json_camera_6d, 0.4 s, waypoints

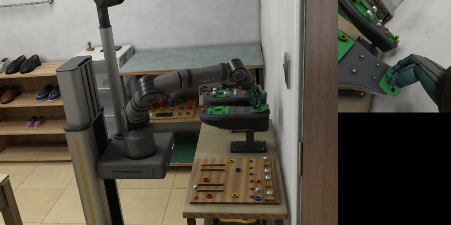R 339 -29 1560, 28 90 34, 54 -44 72, 10, tips 13 28 105, 18 51 105, 4 50 105. Base. Camera 790, -11 -92 -38
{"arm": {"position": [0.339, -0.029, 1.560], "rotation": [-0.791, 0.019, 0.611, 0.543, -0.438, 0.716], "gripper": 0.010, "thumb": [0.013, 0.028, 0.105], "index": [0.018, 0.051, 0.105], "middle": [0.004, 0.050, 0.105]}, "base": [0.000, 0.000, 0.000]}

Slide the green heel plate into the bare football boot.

{"arm": {"position": [0.340, -0.029, 1.561], "rotation": [-0.791, 0.019, 0.611, 0.542, -0.440, 0.716], "gripper": 0.000, "thumb": [0.013, 0.034, 0.103], "index": [0.018, 0.047, 0.104], "middle": [0.004, 0.047, 0.104]}, "base": [0.000, 0.000, 0.000]}
